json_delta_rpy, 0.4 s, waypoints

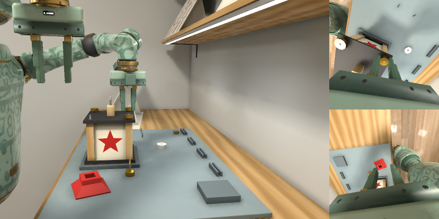R 362 -301 291, 0 0 -100, -99 -11 0, 35. L 502 57 169, 0 0 -100, 98 19 0, 22. Base. Camera 487 -805 322, 16 97 -18, 99 -16 2

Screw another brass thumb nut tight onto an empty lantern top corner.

{"right": {"position": {"x": 0.3, "y": -0.4, "z": -0.2}}, "left": {"position": {"x": 0.9, "y": -1.1, "z": -0.6}, "rotation": {"roll": 0.2, "pitch": 0.2, "yaw": -47.9}, "grip": 0.00}}
